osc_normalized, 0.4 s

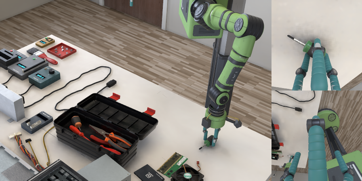R 385 -11 1142, 0 0 -100, 0 -100 0, 102. L 83 548 763, 0 0 -100, 7 -100 0, 39. Camera 549 1862 1960, -9 -81 -58, -100 9 2

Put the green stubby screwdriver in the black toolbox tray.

[0.000, 0.000, 0.000, 0.000, 0.000, 0.000, -1.00, 0.074, -0.009, 0.434, 0.007, -0.004, -0.020, 0.39]
